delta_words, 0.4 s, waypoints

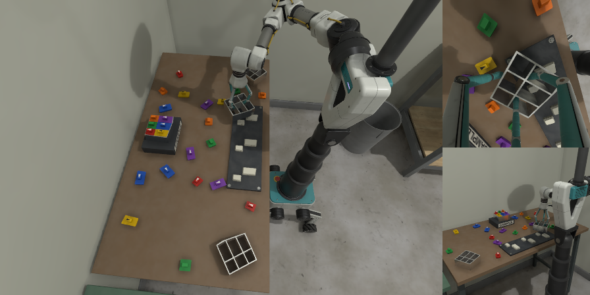R 82 999 849, 0 100 0, 47 0 -88, 55, tips 0 -40 199, 27 15 199, -27 15 199. Base. Camera 1946, 0 86 50, 100 0 0

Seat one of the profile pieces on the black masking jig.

R right 34 up 1 near 31 ccw 47 close 15t500526494i486479493m513481494
